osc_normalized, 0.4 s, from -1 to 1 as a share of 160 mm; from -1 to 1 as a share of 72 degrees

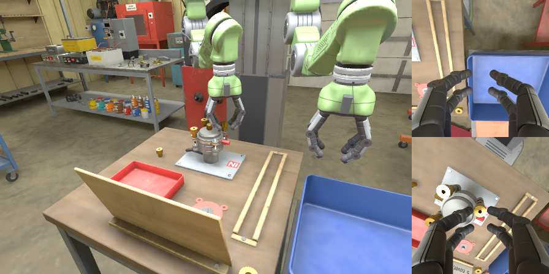R 392 48 957, 0 0 -100, -52 85 0, 25, tips 19 -21 147, 18 20 147, -18 20 146, -18 -20 146. L 482 337 980, 0 0 -100, 0 100 0, 32, tips 18 24 146, 18 -24 146, -18 -24 146, -18 24 146. Base. Camera 975 296 1251, -78 -42 -47, -45 89 -5

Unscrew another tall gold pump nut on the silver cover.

[0.011, -0.011, -0.004, -0.003, -0.006, -0.115, 0.61, 0.000, 0.000, 0.000, 0.000, 0.000, 0.000, 0.000, 0.000, 0.000, 0.000, 0.000, 0.000, 0.000, 0.000, 0.000, 0.000, 0.000, 0.000, 0.50, 0.000, 0.000, 0.000, 0.000, 0.000, 0.000, 0.000, 0.000, 0.000, 0.000, 0.000, 0.000, 0.000, 0.000, 0.000]
